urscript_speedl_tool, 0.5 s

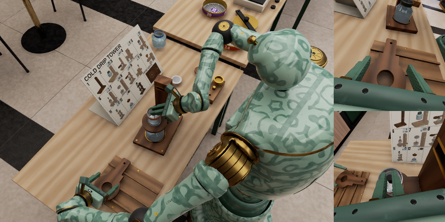R -51 924 608, -78 59 19, 24 0 97, 12. L -244 1075 363, 43 56 70, 85 0 -52, 84. Base. Camera 1144, 0 84 55, 100 0 0

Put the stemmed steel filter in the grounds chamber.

speedl(in_tool([0.000, -0.001, -0.001, -0.01, -0.01, -0.01]), a=5) # right
rq_move(192) # right
speedl(in_tool([0.000, 0.000, 0.000, 0.00, 0.00, 0.00]), a=5) # left
rq_move(60) # left
set_base([0.000, 0.000, 0.000])
